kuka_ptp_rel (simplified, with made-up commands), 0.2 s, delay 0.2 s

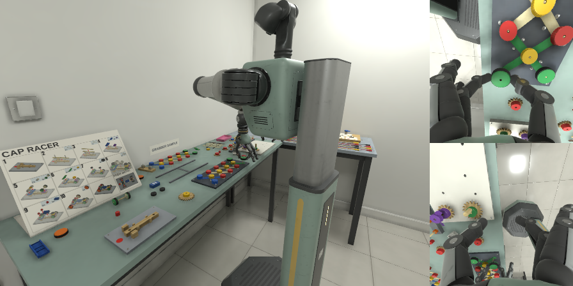R joints 114 90 -121 125 -84 -4 -67, 348 -445 112, 1 0 -100, -98 -20 -1, 51, tips 0 -35 145, 23 100 131, 0 33 147, -23 102 129. L joints 93 -18 -110 89 -68 5 29, 348 -167 54, -4 -1 -100, 98 21 -4, 31, tips 0 24 144, 23 -77 145, 0 -24 146, -23 -78 145. Torso joints 744. Base. Camera -343 751 460, 69 -67 -27, -70 -71 -1

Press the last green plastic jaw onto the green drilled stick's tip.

R: GRIP(51.3)
L: PTP_REL {A1 -0.50, A2 -0.06, A3 -0.57, A4 -0.52, A5 0.39, A6 -0.28, A7 -0.44}
L: GRIP(15.7)
